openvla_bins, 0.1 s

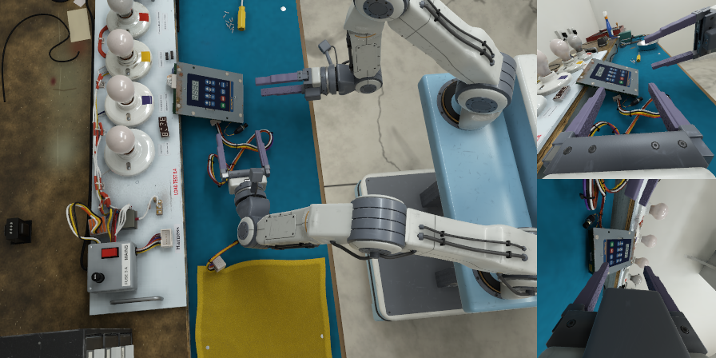R -12 -219 1161, -99 7 15, -16 -16 -97, 64. L -69 -96 1137, -18 -85 49, 98 -10 19, 80. Camera 2021, 2 -29 -96

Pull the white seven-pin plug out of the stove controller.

done
